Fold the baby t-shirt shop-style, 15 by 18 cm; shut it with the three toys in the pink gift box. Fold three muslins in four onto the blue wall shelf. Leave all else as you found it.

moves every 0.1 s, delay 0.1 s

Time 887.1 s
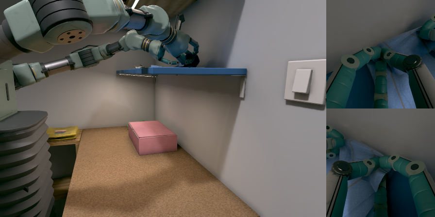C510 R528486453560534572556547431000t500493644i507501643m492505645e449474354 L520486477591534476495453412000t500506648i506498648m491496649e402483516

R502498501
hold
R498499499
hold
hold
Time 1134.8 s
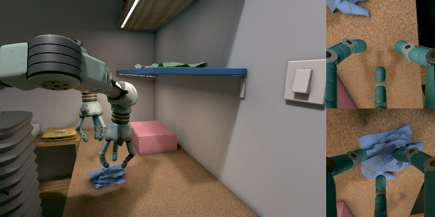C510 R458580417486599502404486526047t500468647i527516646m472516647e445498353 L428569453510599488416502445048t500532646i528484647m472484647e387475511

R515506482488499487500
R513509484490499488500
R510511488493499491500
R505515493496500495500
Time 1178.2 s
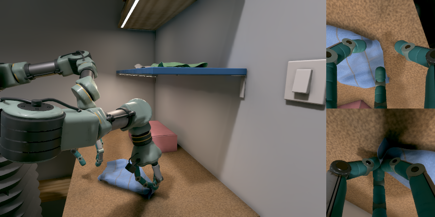C510 R492591398521598505439509579000t500491644i503506643m494500643e442527336 L438578419507600494404505471048t500532646i528484647m472484647e407491482

R499502500t500494503i509502503m493507504 L497498520500506499500
Rt500492502i512503503m491508503 L497498519501507499500
Rt500492502i510504502m492507502 L498498519501508500500
Ri506502501m495504501 L498499518501508500500
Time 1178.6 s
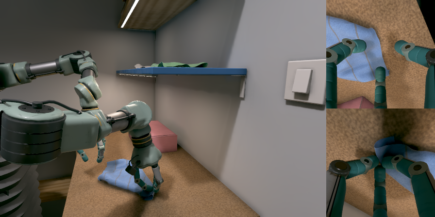C510 R492592398521598505439509579009t500486646i510507645m489505646e442528336 L437578426507600494403506478048t500532646i528484647m472484647e405490487

Rt500496500i505502500m495503500 L499499518501509500500
R499498501t500496500i504502500m496502500 L498500517501510501500
R499497501t500495500i504503500m495503500 L499500518501511501500
R499495501t500496500i504502500 L499500517501512501500
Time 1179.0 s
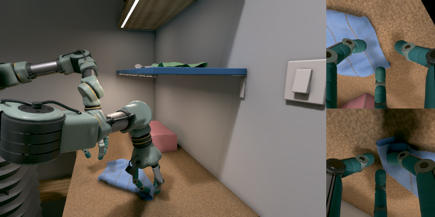C510 R492592398521598505439509579023t500480646i517510646m483510646e442528336 L437578432506600495401505490048t500532646i528484647m472484647e403489492

R498493500t500495500i504502500m496503500 L500500518502513500500
R497491500i504502500m496502500 L500500518502513500500
R495486499t500495500i505503500m495503500 L500500519502514499500
R494482499 L500500519501515499500
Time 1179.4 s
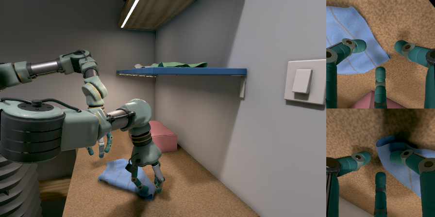C510 R492590398521598505439509579035t500474647i522513646m478513646e442526335 L438579440504600496401505509048t500532646i528484647m472484647e401489497

R492480499t500496500i503502500m497502500 L500501517502514500500
R491480499i502501500m498501500 L500502513502512500500
R489481497500499501500 L501501510501510500500
R486483496500498501500t500499500i502501500m498501500 L502501508501509500500
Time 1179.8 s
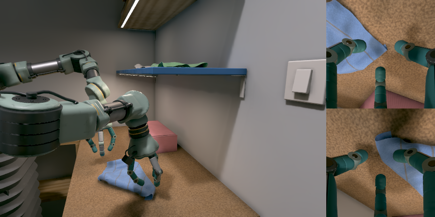C510 R489583397521598505439509579044t500470647i526515646m474515646e442522332 L438580446504600497404505527048t500532646i528484647m472484647e400489500

R483483494500496501500i501501500m499501500 L502501507501508500500
R481483493501494501500t500499500i501501500m499501500 L501501506501508500500
R478484491501493502500 L501501505501507500500
R475484490501492502500 L501501505501507500500
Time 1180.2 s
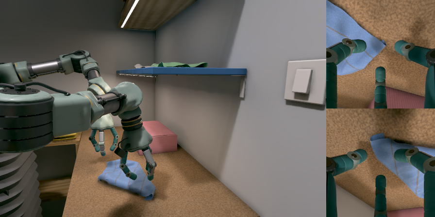C510 R483577395519598507435507575047t500469647i527516646m473516646e440519326 L440580448504600498407504538048t500532646i528484647m472484647e399489500

R473485488501491503500 L502501504500506501500
R471486487501490503500 L502500504500505501500
R471487488502490503500 L501500503
R474488489502491502500 L500500502500502500500
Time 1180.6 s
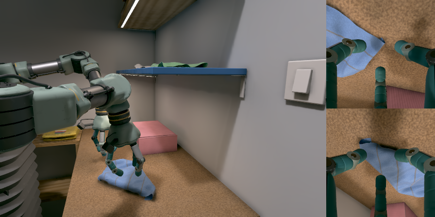C510 R474572391515598510427504568047t500468647i527516646m473516646e438517320 L441581450502600498410503544048t500532646i528484647m472484647e400490500

R480491492501493502500 L500500501500501500500
R486494495501495501500
R492497498
hold
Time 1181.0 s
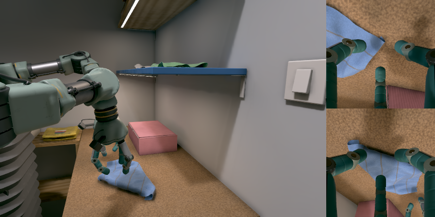C510 R466569387512598513421502561047t500468647i527516646m473516646e435516314 L441581450502600498411503545048t500532646i528484647m472484647e400490500

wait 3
R499498501
R499498502
hold
R498498502
